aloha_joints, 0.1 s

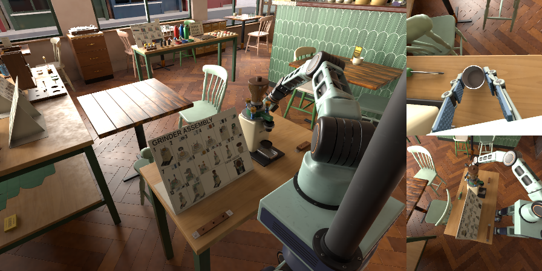R joints 54 77 24 54 6 37 -71, 641 -406 49, 48 13 -86, 26 -96 0, 46. Torso joints 426. Base. Camera -136 486 734, 68 -46 -57, -58 -82 -3
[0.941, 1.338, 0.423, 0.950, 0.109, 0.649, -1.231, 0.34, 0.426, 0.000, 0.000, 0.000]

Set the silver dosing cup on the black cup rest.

[0.994, 1.256, 0.422, 1.083, 0.109, 0.607, -1.240, 0.27, 0.426, 0.000, 0.000, 0.000]
